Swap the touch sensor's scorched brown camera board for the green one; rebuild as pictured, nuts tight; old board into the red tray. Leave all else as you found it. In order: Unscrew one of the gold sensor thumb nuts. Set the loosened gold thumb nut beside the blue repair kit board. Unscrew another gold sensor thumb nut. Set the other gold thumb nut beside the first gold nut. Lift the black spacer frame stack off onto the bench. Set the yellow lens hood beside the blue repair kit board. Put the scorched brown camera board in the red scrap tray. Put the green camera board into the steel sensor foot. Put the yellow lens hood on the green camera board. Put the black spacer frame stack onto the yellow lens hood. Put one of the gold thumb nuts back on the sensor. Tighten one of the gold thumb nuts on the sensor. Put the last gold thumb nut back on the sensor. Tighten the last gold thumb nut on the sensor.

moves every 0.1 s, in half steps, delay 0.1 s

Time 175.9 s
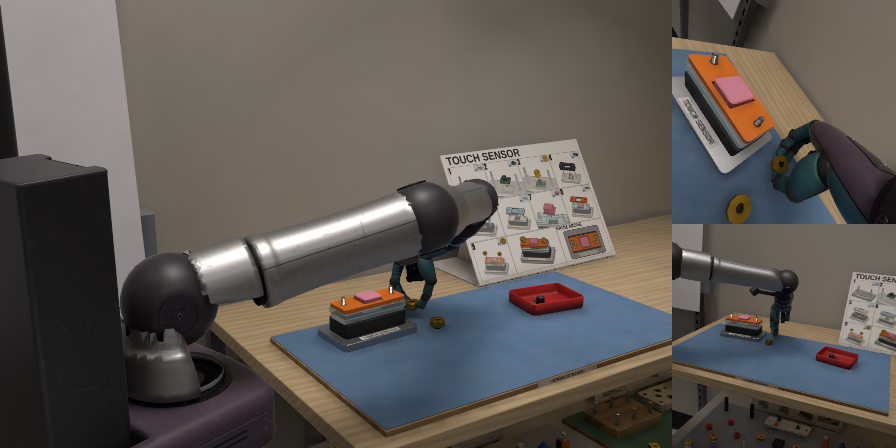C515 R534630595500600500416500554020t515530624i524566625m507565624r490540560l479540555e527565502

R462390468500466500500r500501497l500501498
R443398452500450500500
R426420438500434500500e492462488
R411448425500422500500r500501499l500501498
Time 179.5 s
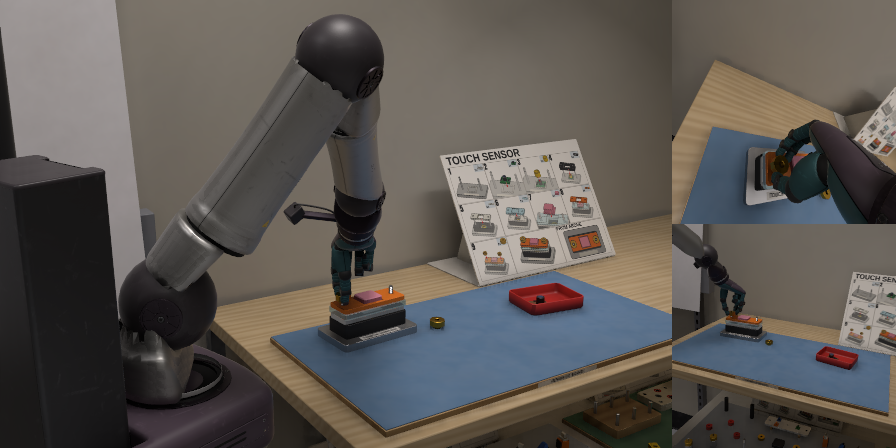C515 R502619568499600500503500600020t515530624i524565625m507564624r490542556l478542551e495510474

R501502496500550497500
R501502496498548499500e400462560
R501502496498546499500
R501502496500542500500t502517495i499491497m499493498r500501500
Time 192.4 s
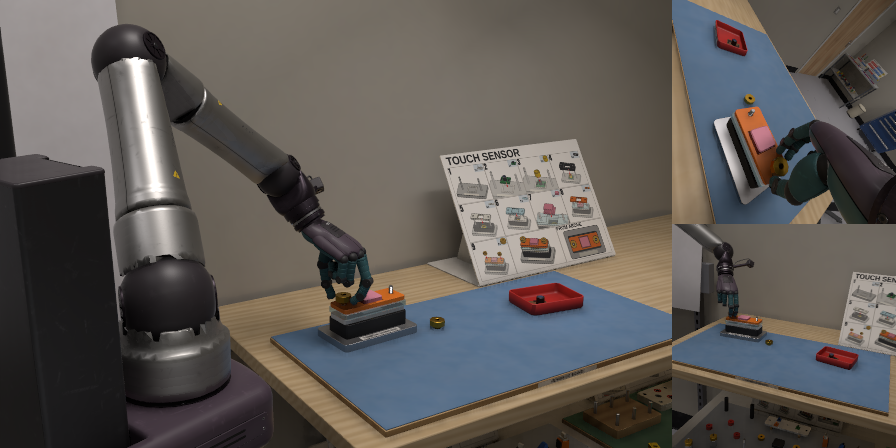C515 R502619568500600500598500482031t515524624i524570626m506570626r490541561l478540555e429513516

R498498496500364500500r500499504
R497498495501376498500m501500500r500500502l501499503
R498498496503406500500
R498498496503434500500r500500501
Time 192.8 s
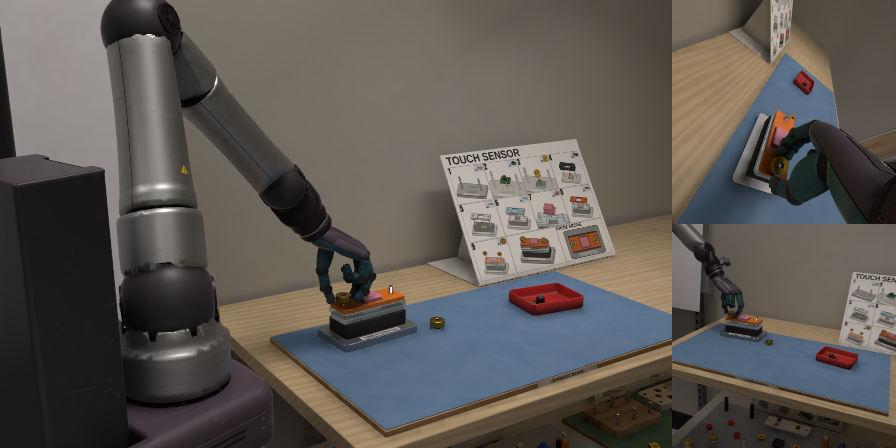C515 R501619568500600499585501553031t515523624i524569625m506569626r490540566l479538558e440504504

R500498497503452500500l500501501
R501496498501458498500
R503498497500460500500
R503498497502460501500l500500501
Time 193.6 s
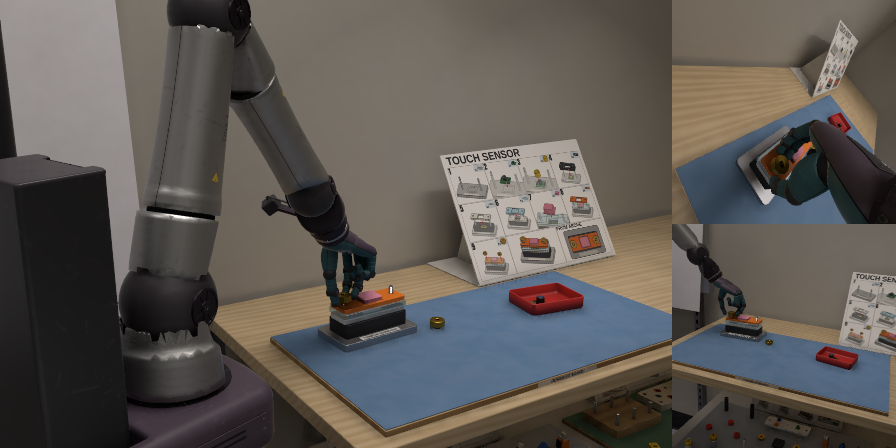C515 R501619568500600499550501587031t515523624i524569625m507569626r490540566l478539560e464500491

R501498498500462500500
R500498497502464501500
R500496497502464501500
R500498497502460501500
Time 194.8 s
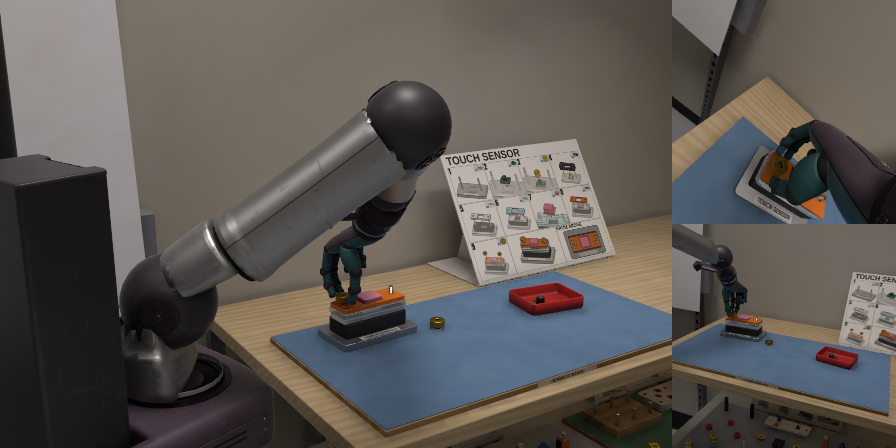C515 R502619568501600500428500569031t515523624i524569625m507569626r490540566l478539560e523538468

R497502497499364502500
R496502499497364500500
R496504499497368500500
R494502500498386499500
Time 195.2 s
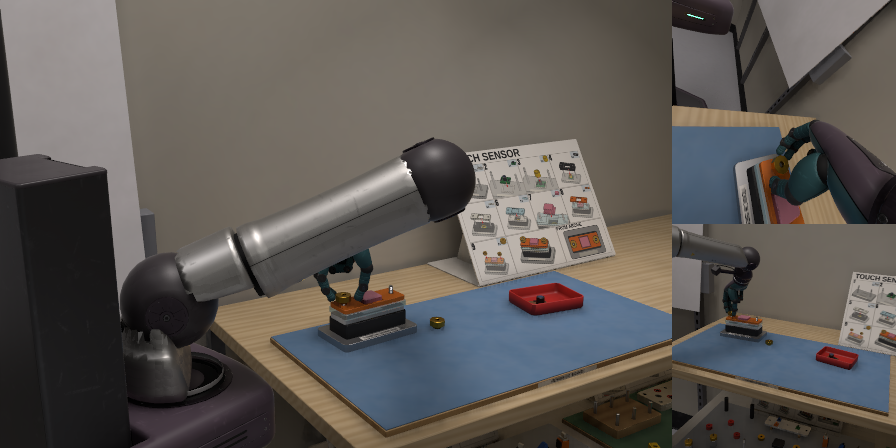C515 R502619568500600501400500506031t515523624i524569625m507570626r490540566l478539560e528550480

R494500500498412499500
R496500499497446497500
hold
hold
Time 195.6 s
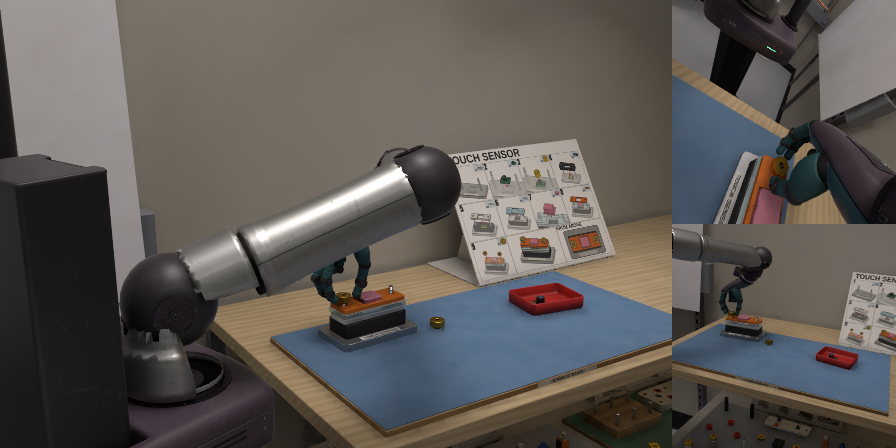C515 R502619568500600501409500458031t515523624i524569625m507570626r490540566l478539560e526555496

hold
hold
R498498499500504500500t500505500i500496500m500494499
R498498499500514500500
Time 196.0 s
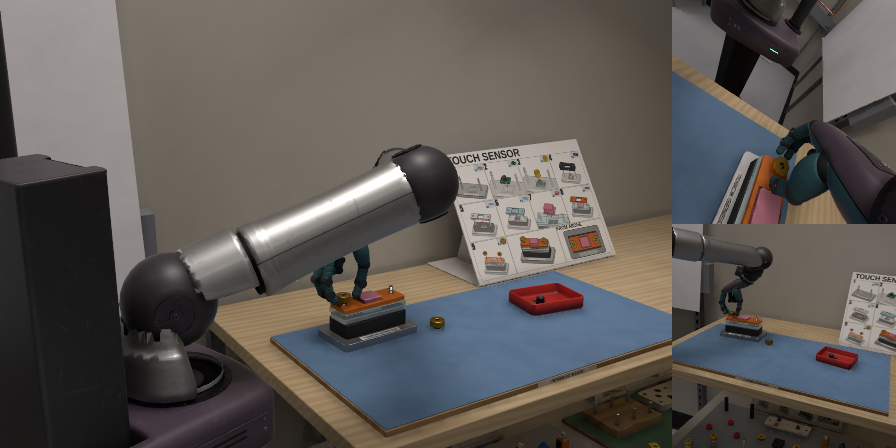C515 R501619568500600500409500458029t516524624i524569625m507569626r490540566l478539560e526555496

R498500499500534500500i500496500m500494500
R500500497500558500500t499499500i500496500m499500500e513494451
R500500497500588500500i500496500m500501500
R501498496500614500500t500501500i500498500m500499499
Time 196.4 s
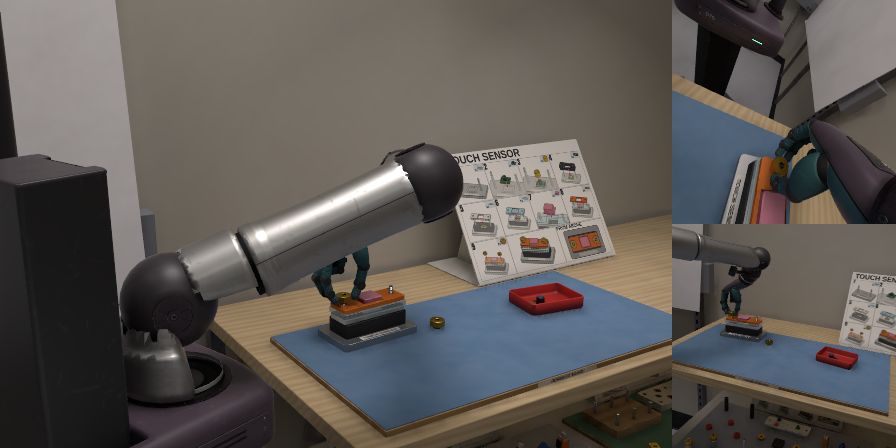C515 R501619568500600500401500486024t515526624i524564625m506566626r490540566l478539560e528553489

R500496497502630501500t501509498i499498499m500494498r500500499l501500499
R501498498502638501500t501516496i498495498m500491497r500500497l501500497
R501498498503640500500t502520494i498491497m499489496
R501498498503640500500r500500497l501500497
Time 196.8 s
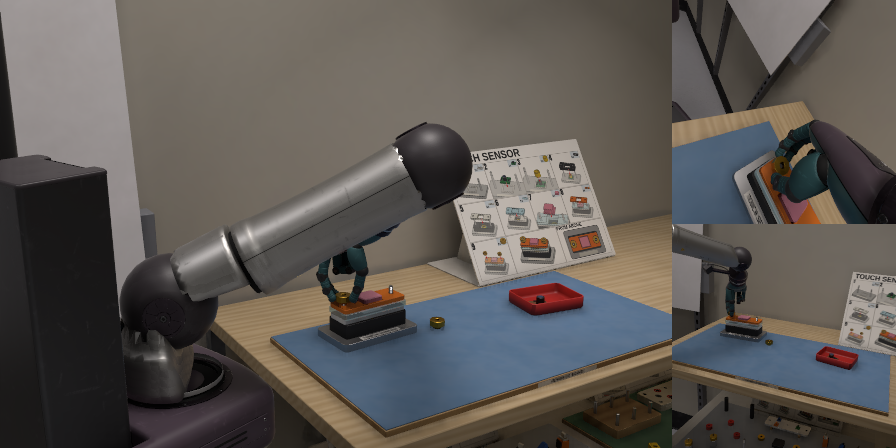C515 R501619568500600499414501552021t515529624i524564625m507565625r490540564l479539558e526545475

R500498497503636500500i498490497m499489496r500500497l501500497
R498500499502632501500
R500498497503610500500t500518494r500500497l500500498
R501498498501586498500r500501497l500500498
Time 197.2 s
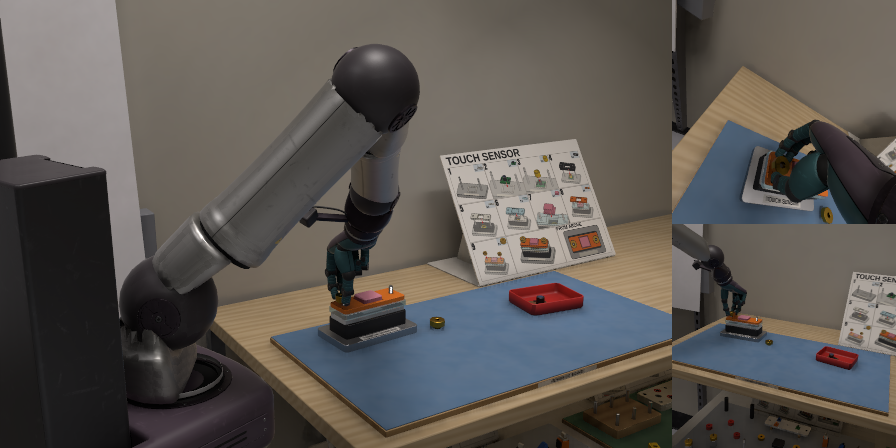C515 R501619568499600499477501597020t516529624i524564625m506564625r490540561l479539555e510522468

R503498497501568498500
R503498497501560498500t500512497i499494499m500493498r500501497l500501498e383442561
R501498496501556498500t500513496i499494498
R501498496501550498500t500515496i499492498m500491497r500501498
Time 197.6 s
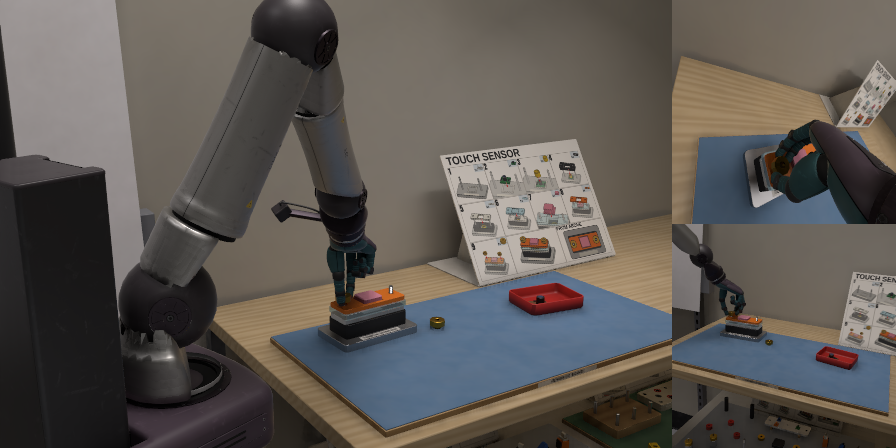C515 R501619568499600500519500598020t516529624i524564625m506564625r490541558l479540552e488506478

R500498497500544500500t500517495i499491497m500490496l500501499
R503498497500540500500t500518495r500501499e409484549
R503498497500538500500i498491497r499501499l500501499
R503498497498536499500t499512497i498495499m500492498l500501499
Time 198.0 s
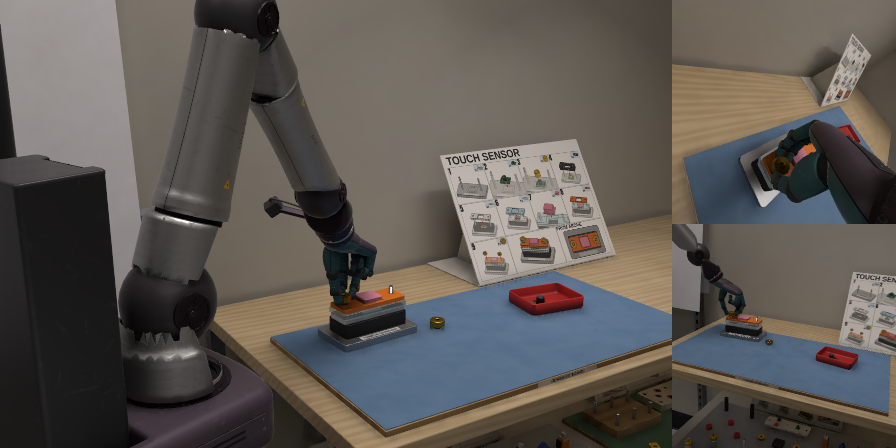C515 R501619568499600500544500590020t515529624i524563625m506564625r490542556l478541551e470501488

R501498496498536499500l500501500
R501498496498536499500r500501500e420504540
R501500496501540498500t500515495i499492497m500491496
R503500497501548498500t501517495i499491497m500489495e418512541
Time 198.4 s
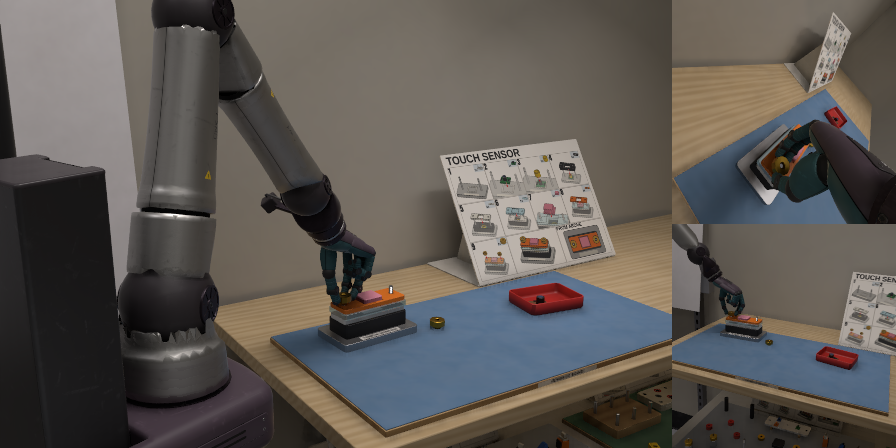C515 R501619568499600500562501578020t514529624i524564625m506565626r490543556l478542551e456501495

R501498496500556500500t501518494i499491497
R503498497498560499500e432516537
R501498496498564499500t500515495i498492498m500490496
R503498497498584499500t501517495m500489496
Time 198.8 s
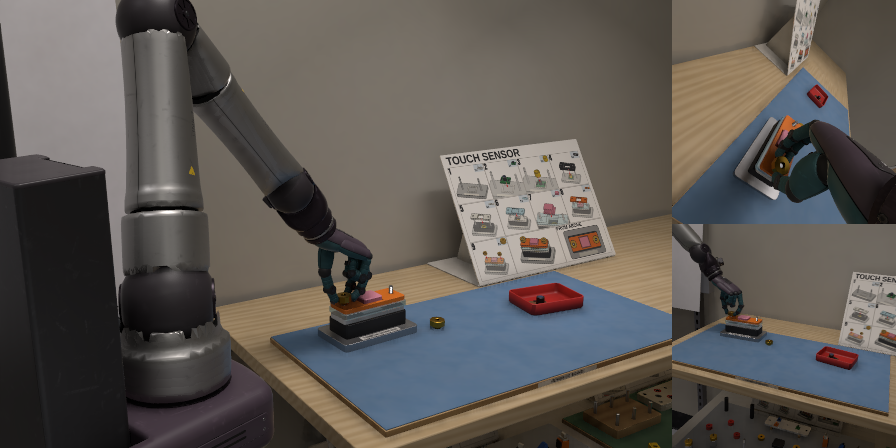C515 R501619568499600500587500550020t514529624i524564625m506565625r490543556l478542551e441504503

R503498497500608500500t500512497i499494498m500492497r500500499
R501498496500628500500i499494498
R500498497500636500500t500515496i499493498m500492497
R498498496498638499500t500517495m500491497
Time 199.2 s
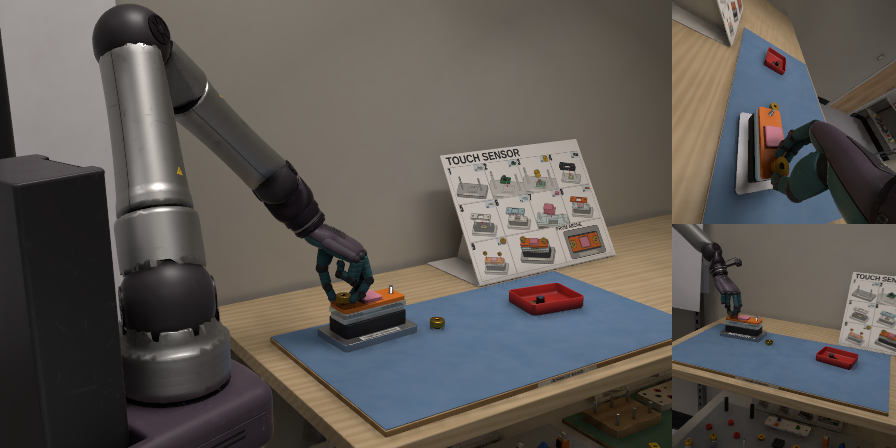C515 R501619568500600501599500483020t515528624i524563625m506564625r490543556l478542551e431512515

R498500496500638500500t500519494i498492498m500490496e507572595
R498500496499638502500
R498500496499634502500t501519494
R497500497497616503500
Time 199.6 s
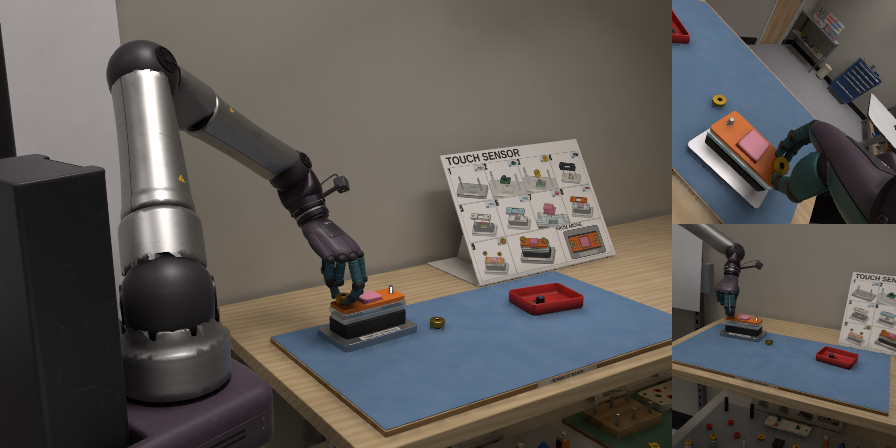C515 R502619568501600501554500416020t514529624i524563625m507564625r490543556l478542551e433524531

R497498497500590503500
R497498497500556503500
Rt500512497i499494498m499492497
Rt500514496m499491497
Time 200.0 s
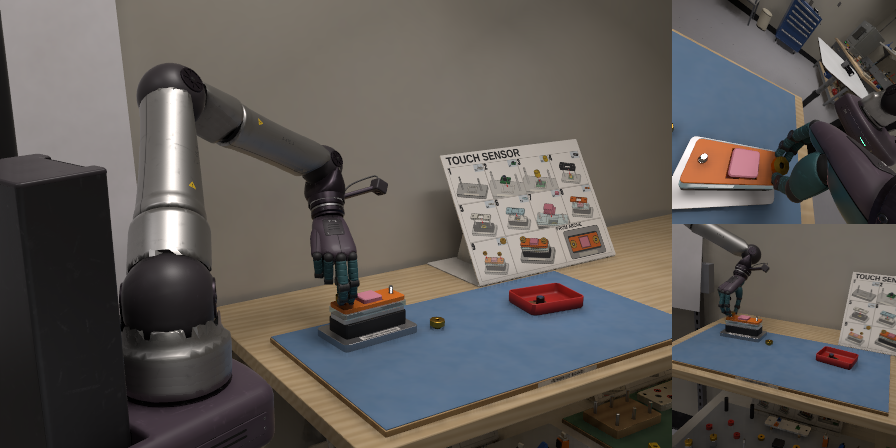C515 R501619568501600500515500401020t515529624i524564625m507564625r490543556l478542551e439530537

Rt500516495i498493497m499490496
Rt501518494i498492497
hold
R500498497500500500500
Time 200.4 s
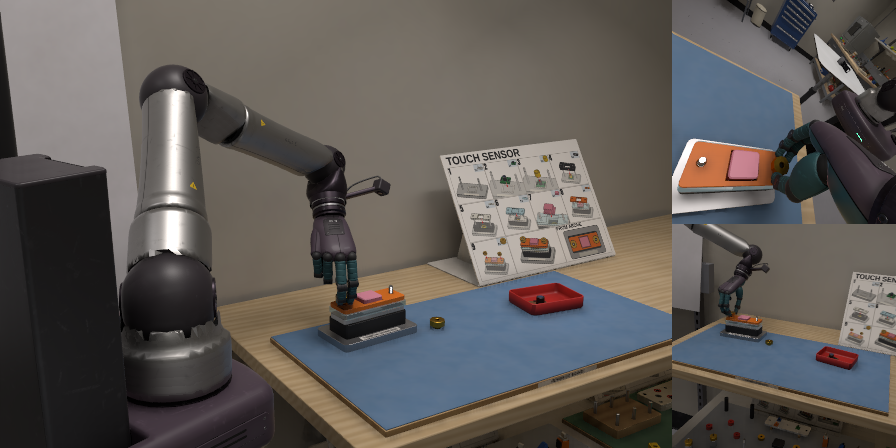C515 R501619568500600500515500401020t515529624i524564625m506564625r490543556l478542551e439530537

Rt499517495
hold
hold
R500498497500500500500
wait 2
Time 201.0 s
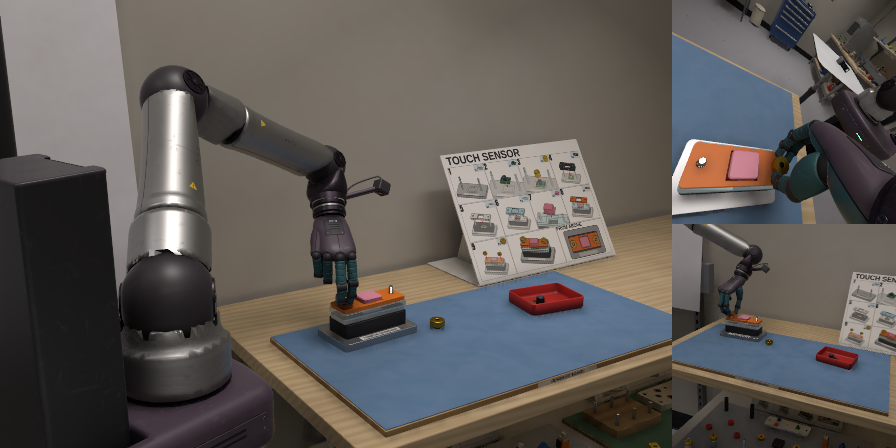C515 R501619568501600499514499401020t515529624i524564625m506564625r490543556l478542551e439531538

hold
R498498496502486501500t499513496i499493498m500492496
R498498496502470501500t500504499i500498500m500497499
R497498497502446501500t500499500i500501500m500501500
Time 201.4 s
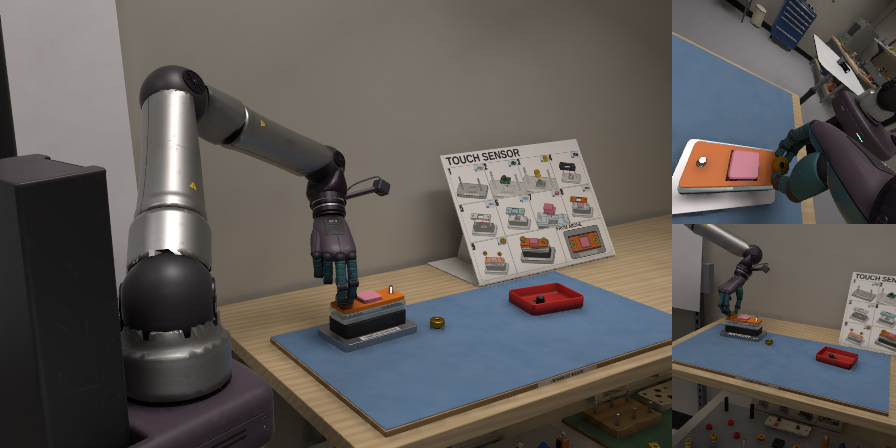C515 R501619568500600500519500402020t516529624i524564625m506564625r490543556l478542551e438530537

R497498497502422501500t499497500i500503500m500504500
R500498497500398500500t499496500i500504500m500505500
R500498497501378498500
R500498497501368498500m500503500r500500501l500500501
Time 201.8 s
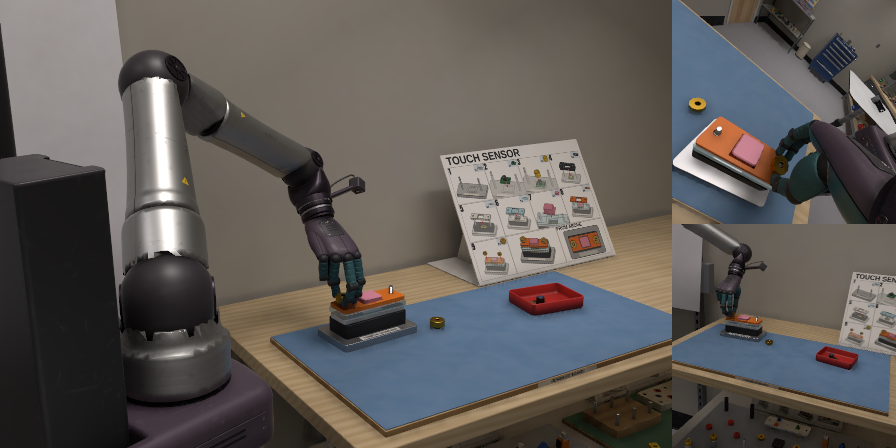C515 R501619568500600500566500425028t515525624i524568625m506569625r490543556l478542551e432522528

R500498497500362500500m500501500r500498504l501498503
R500498497498362499500i499501500r500499504l501497504
R500498497500362497500r500498507l500499503
R497500497501362498500l500499502
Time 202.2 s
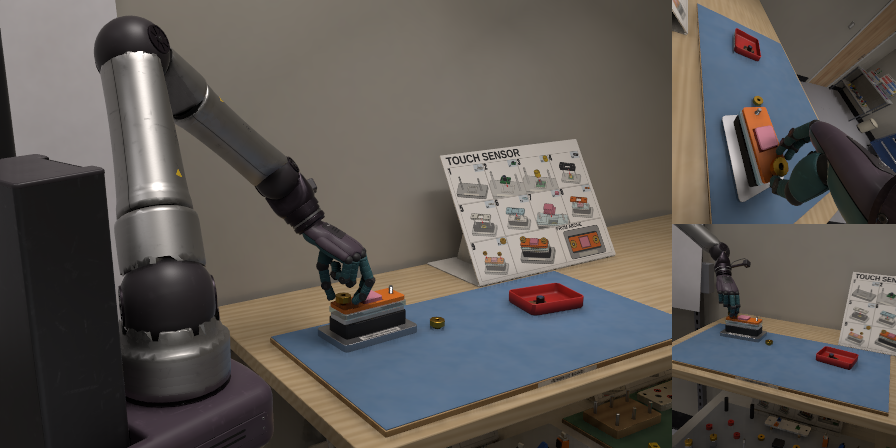C515 R502619568500600500600500495030t515524624i524569625m506570625r490541560l478539555e432510514

R495500496501366498500r500499505l500500502
R495498496501392498500r500500502
R497496497503422500500r500500502l501500502
R497496497503444500500
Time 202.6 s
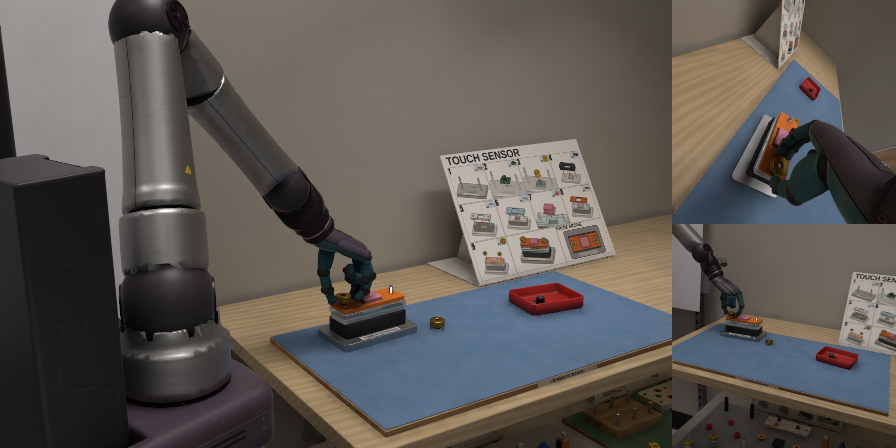C515 R501619568500600499584500554031t515524624i524569625m506570625r490540565l478539556e440504504

R500498497502454501500l500500502
R500498497500458500500l500500502
R500498497500460500500
R500498497500460500500
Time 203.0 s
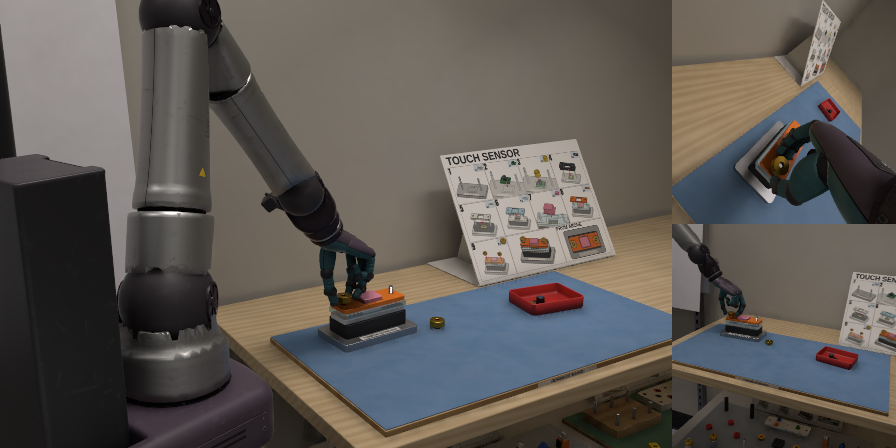C515 R501620568500600499566501575031t515524624i524569625m506570625r490540566l478539559e451501498

R501498496503462500500
R501498496503464500500e579500456
R500498497502464501500
R500498497500464500500e585510454
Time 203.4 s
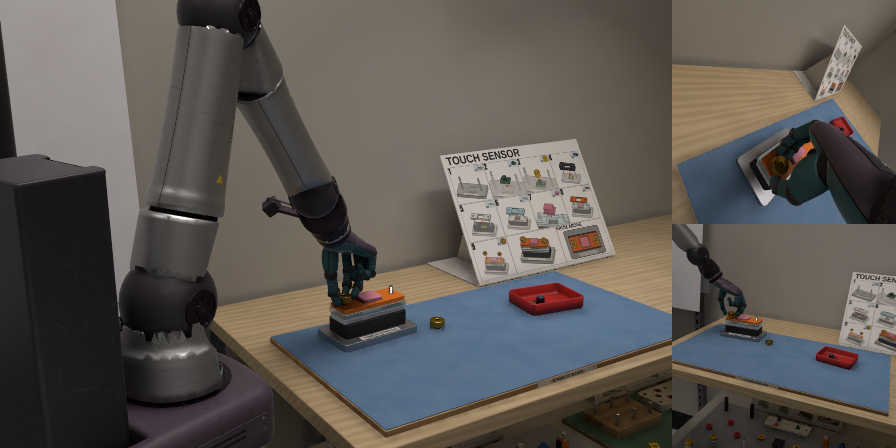C515 R501620568500600500545500589031t515524624i524569625m506570625r490540566l478539559e468501489

R501498498502464501500
R500496497502464501500e581520453
R500498497502462501500
R500498497500448500500
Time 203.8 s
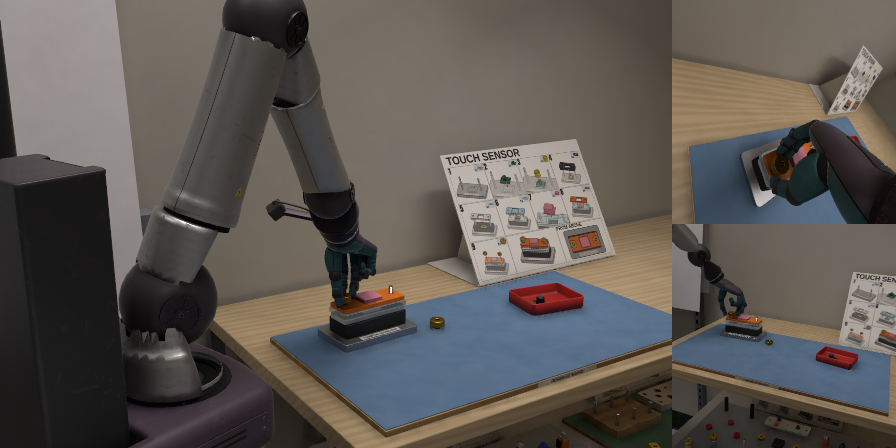C515 R501620568500600499528501596031t515524624i524569625m506570625r490540566l478539559e479503483

R501498498500432500500e636568426
R501496498502420501500
R501494498502402501500
R501494498502384501500e655652450
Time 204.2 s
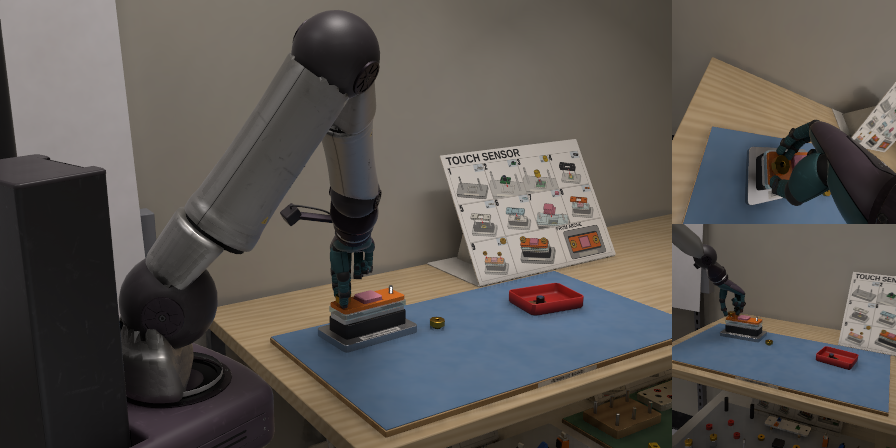C515 R501620568500600499488501599031t515524624i524569625m506570625r490540566l478539559e499512472

R503496500502372501500
R501498498502366501500
R498502499502364501500
R498502499500364500500
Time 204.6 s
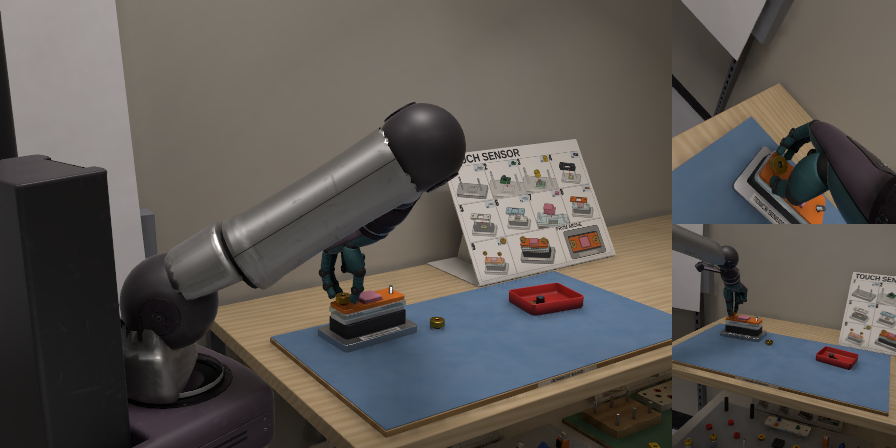C515 R502619568501600501417500556031t515524624i524569625m506570625r490540566l478539559e526543470

R496502499497364500500
R496502499497366500500
R494502500497382500500
R496502499497406500500
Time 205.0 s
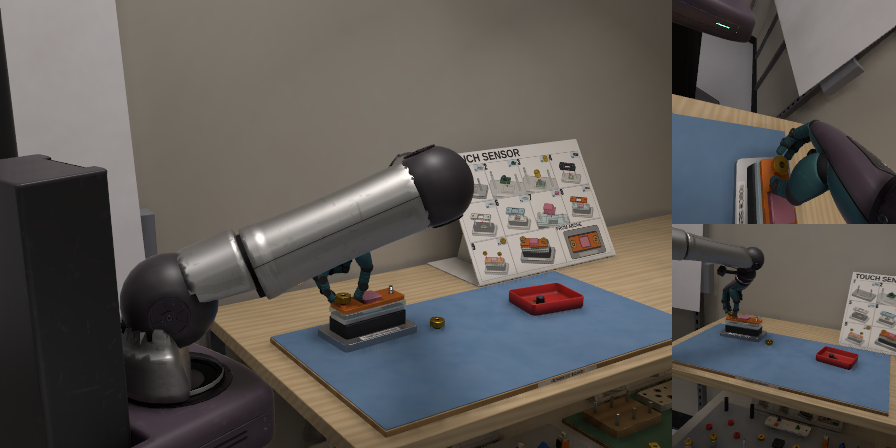C515 R502619568499600502402500482031t515524624i524570625m506570625r490540566l478539559e528555489

R496500499497440497500
R496500499497468497500
Re497508516
R498500499
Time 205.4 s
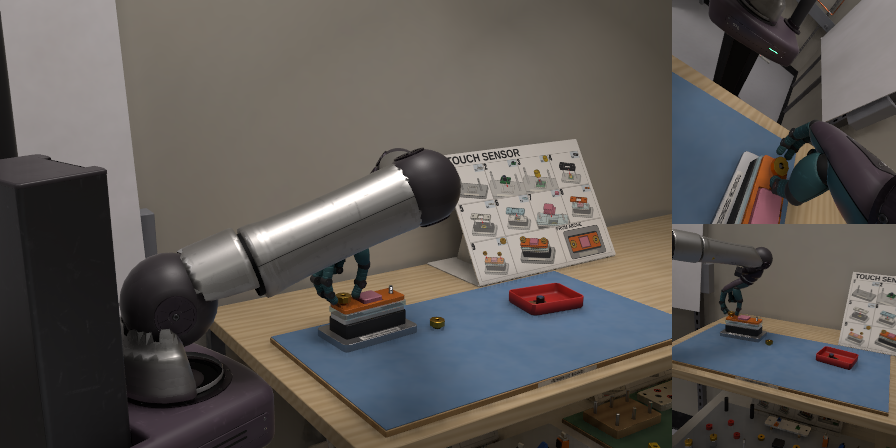C515 R501619568500600500410500457031t515524624i524570625m506570625r490540566l478539559e527556496

hold
hold
R498500499500506500500t500504500i500495500m500495500
R500500497500516500500
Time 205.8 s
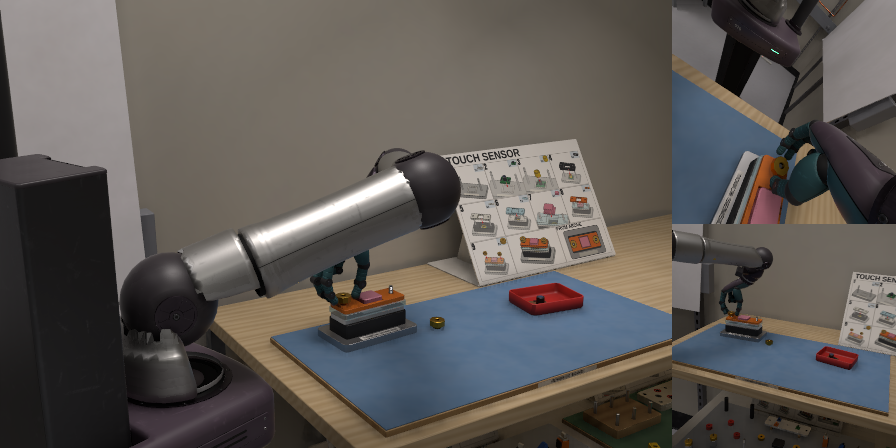C515 R501619568500600500410500457029t515525624i524569625m506569625r490540566l478539559e527557496

R500498497500534500500t500504500i500495500m500495500
R500498497500558500500t500499500i500495500m500495500
R500498497500588500500t501503499i500498499m500498499
R501500496500614500500t502511497i499495498m500495497r500500498l500500498e509462396
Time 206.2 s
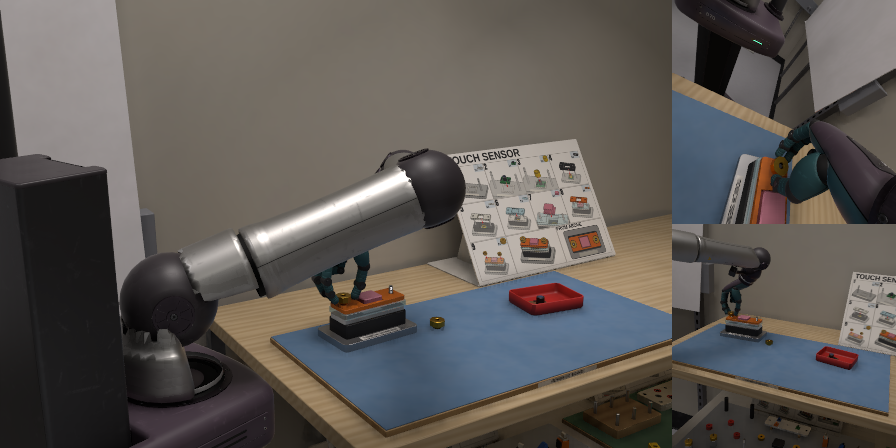C515 R501619568500600500402500479024t514526624i524564626m506565626r490540566l478539559e528555492

R503498497501630498500t502519495i499493497m500492496r500500497l501500497
R501498498503638500500t502518495i498491497m500491496
R500496497503640500500m500490496r500500497l501501498
R500498497502638501500r500500497l501501498
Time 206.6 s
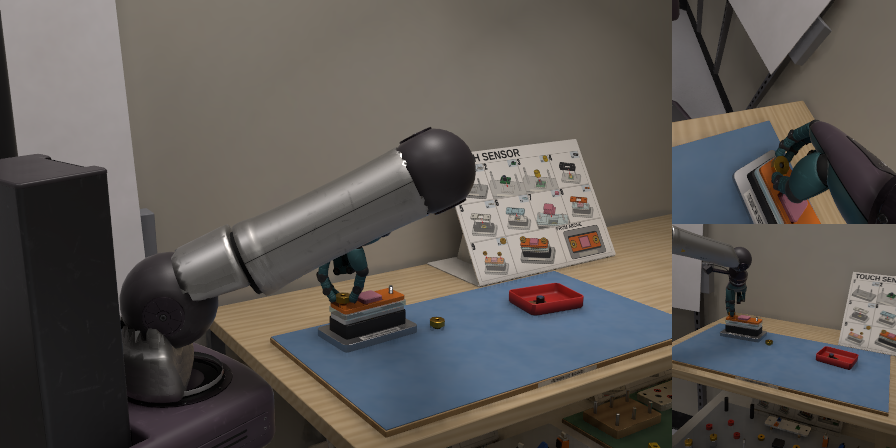C515 R501619568501600499414501552020t515530624i524564625m506565625r490540563l479539556e527546474

R500498497502634501500l500500498
R498500499503630500500r500500497l500500498
R500498497503610500500
R500498497503586500500r500501497l500501498
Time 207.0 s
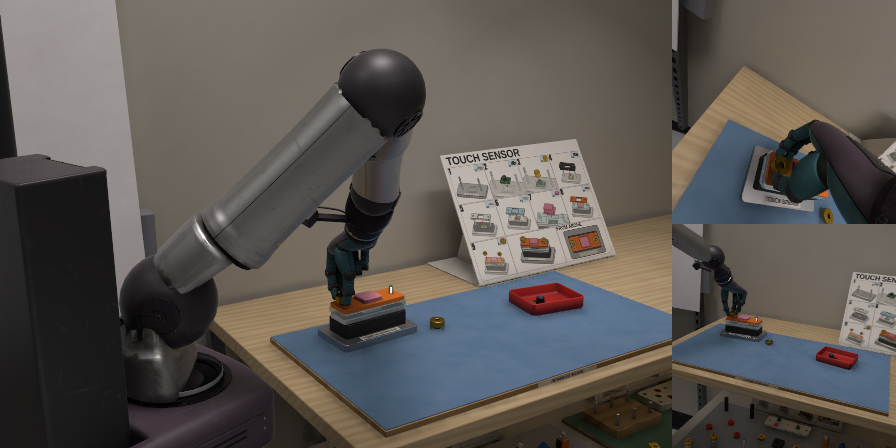C515 R501620568500600499476501597020t515529624i523564625m506565625r490540560l479540554e512523468

R501498498501568498500
R501498498501560498500e380438561
R500498497501556498500r500501498l500501499
R500498497501550498500
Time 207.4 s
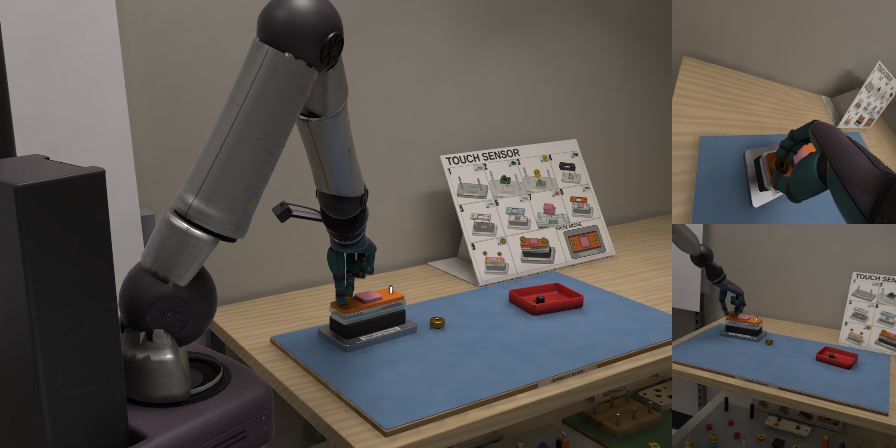C515 R501620568499600500522501598020t515529624i523564625m506565625r490541557l478541552e485505480

R500498497501544498500
R501498496501540498500t501516495m500491497r499501499l500500499
R501498496500538500500
R503498497498536499500e416494544
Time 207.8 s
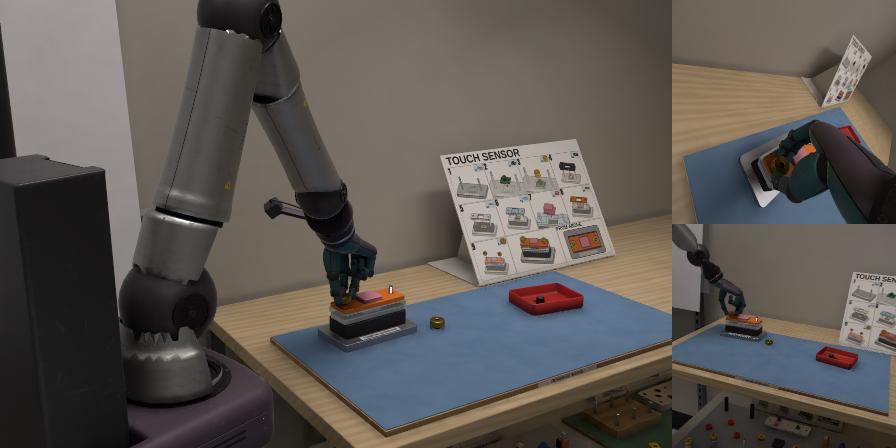C515 R501620568499600500543500590020t515529624i523564625m506565625r490542556l478542551e471501488

R503498497498536499500
R503498497498536499500
R501498496500540500500
R501498496500548500500e417510543
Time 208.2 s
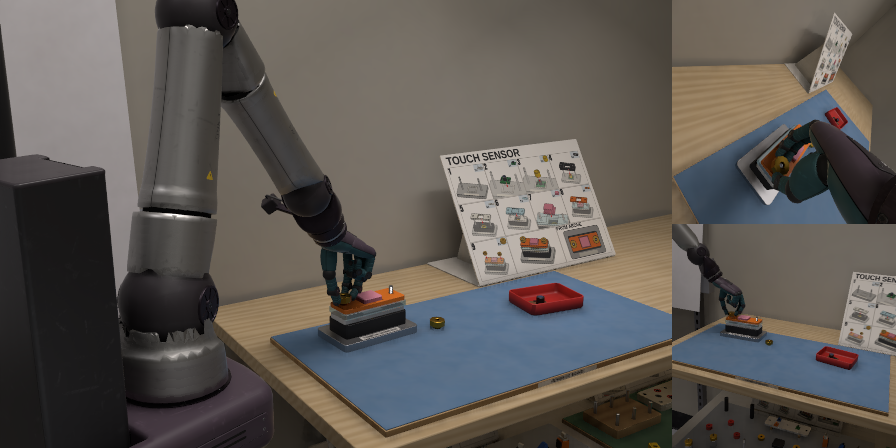C515 R501620568499600500562501579020t514529624i523564625m507565625r490542556l478541551e457501495

R500498497501554498500e418514541
R501498498500560497500
R501498498500562497500
R503498497498582499500
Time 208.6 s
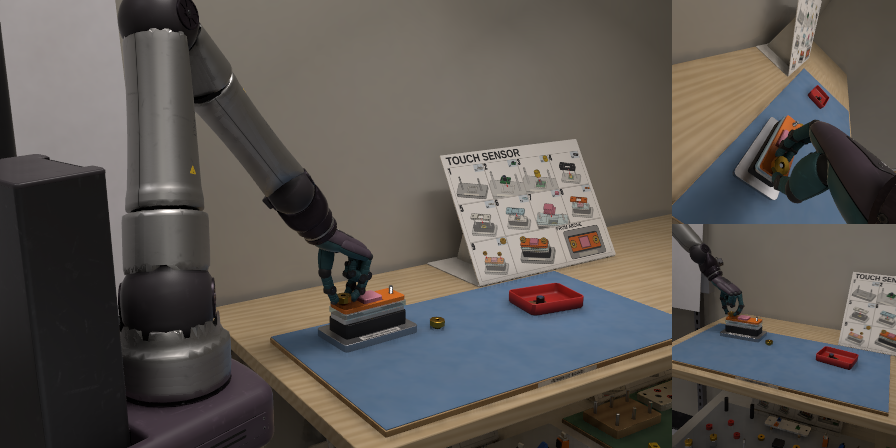C515 R501620568500600500586500551020t514529624i523564625m507565625r490542556l478541551e441504504

R503498497500608500500
R501498498500628500500
R500498497500636500500
R500498497500638500500
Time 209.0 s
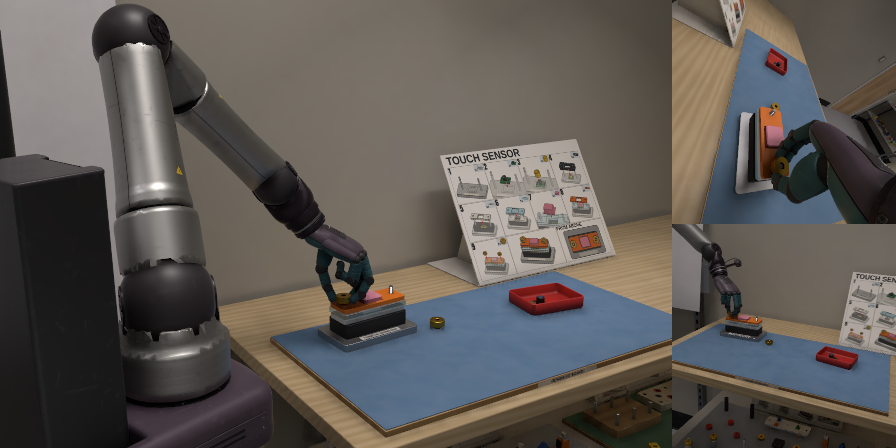C515 R501619568500600500599500485020t514529624i523563625m507564625r490542556l478541551e430512516

R500498497500638500500
R500500497499638502500e526574590
R500500497499636502500
R500498497500618503500
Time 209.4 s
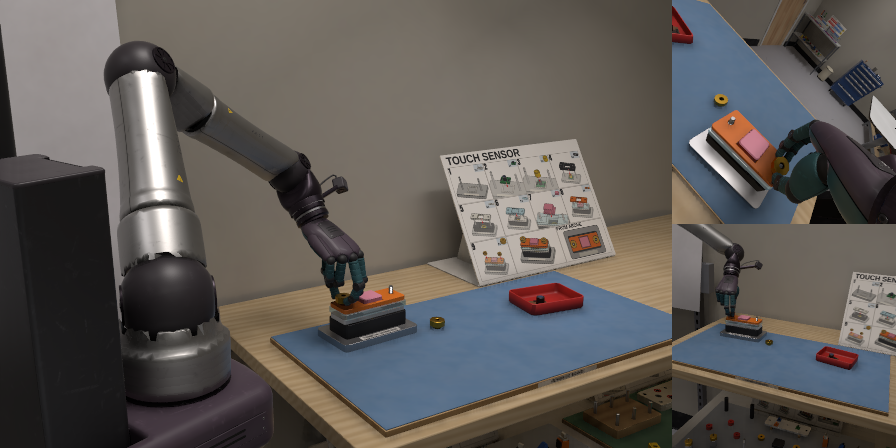C515 R501619568501600501564500423020t514529624i523563625m507564625r490542556l478541551e430521527

R500498497500594503500
R497498497500558503500
R498498499500530503500
hold
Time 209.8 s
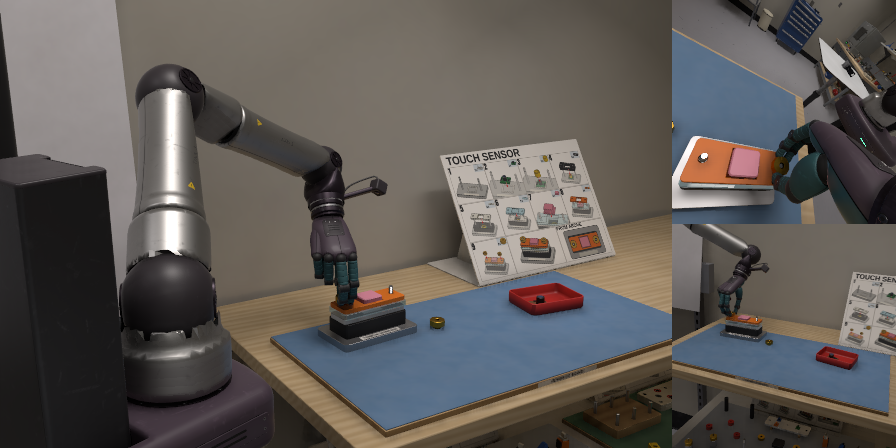C515 R501619568501600500516500401020t514529624i523563625m507564625r490542556l478541551e439530537

hold
hold
R497498497500488500500t501511497i500495499m499495498
R497498497500472500500t500502500i500499500m500499500
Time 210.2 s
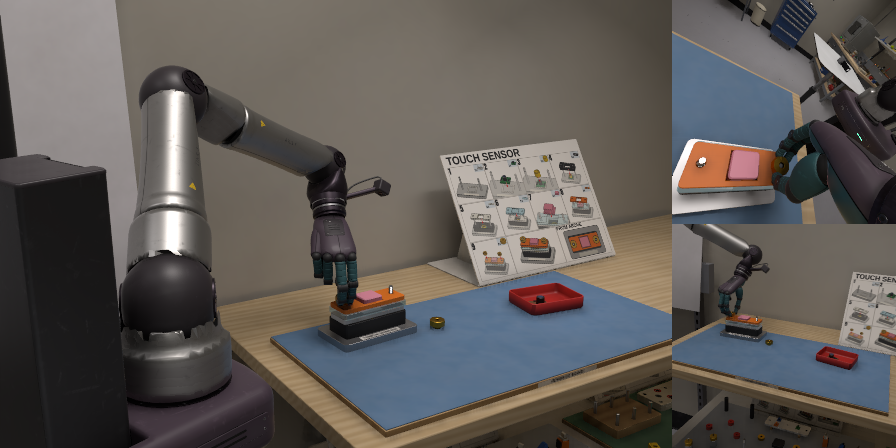C515 R501619568500600500515500401020t515529624i524564625m506564625r490542556l478541551e439531537

R497498497500448500500t500498500i500502500m500502500
R500498497500424500500t499496500i499503500m501504500
R500500497500398500500
R501498498500378500500m500502500
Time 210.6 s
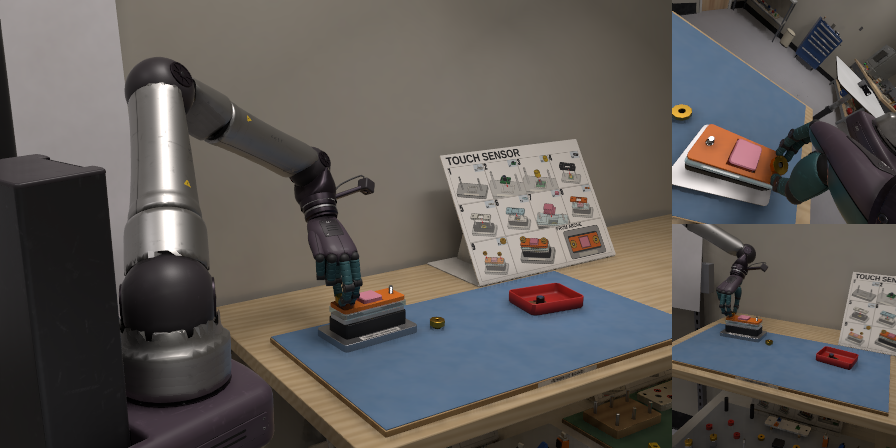C515 R501619568500600500551500414027t515525624i523567625m507568625r490542556l478541551e433525532

R500498497500368500500
R500498497500362500500
R500500497500362500500i500501500m500501500r500500503l500499503
R498500499501362498500i500502500r500499503
